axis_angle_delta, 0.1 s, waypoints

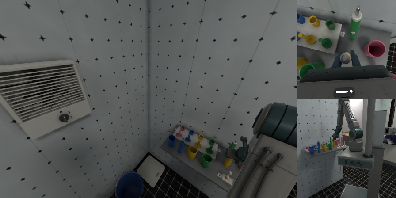R 470 -305 95, 48 -10 -87, -20 -98 0, 27. Base. Camera 14 163 734, 86 13 -48, 15 -99 0

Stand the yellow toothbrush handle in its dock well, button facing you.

position: 4.5 1.0 3.6; rotation: -0.58 -0.78 -0.23 0.2; gripper: 1.8
base: 0.0 0.0 0.0
